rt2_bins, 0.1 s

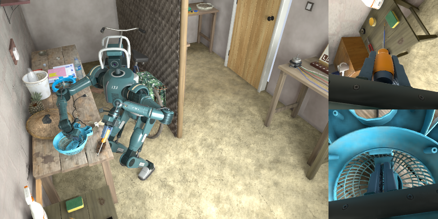R 455 -31 69, -28 -16 -95, -49 87 0, 5. L 440 334 310, 70 13 -70, -69 -10 -71, 30. Base. Camera 1021 1305 1349, -59 -52 -62, -65 76 -1

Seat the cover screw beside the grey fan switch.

0 128 128 128 128 128 128 243 128 128 128 128 128 128 255 128 128 128
